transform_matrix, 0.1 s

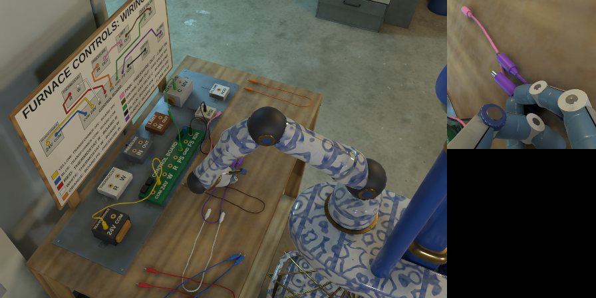R 477 -45 852, -8 -77 -63, 6 63 -77, 13, tips 0 28 102, 5 -2 141, -9 -3 143. Base. Camera 127 798 2071, 26 -58 -77, -91 -42 1
matrix: -0.995 0.063 -0.079 0.477 0.101 0.631 -0.769 -0.045 0.001 -0.773 -0.634 0.852; gripper: 0.013; thumb: 0.000 0.028 0.102; index: 0.005 -0.002 0.141; middle: -0.009 -0.003 0.143
base: 0.000 0.000 0.000

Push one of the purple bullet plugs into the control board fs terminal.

matrix: -0.995 0.063 -0.078 0.479 0.101 0.631 -0.769 -0.045 0.001 -0.773 -0.634 0.859; gripper: 0.019; thumb: 0.000 0.028 0.103; index: -0.014 -0.005 0.128; middle: 0.008 -0.005 0.134
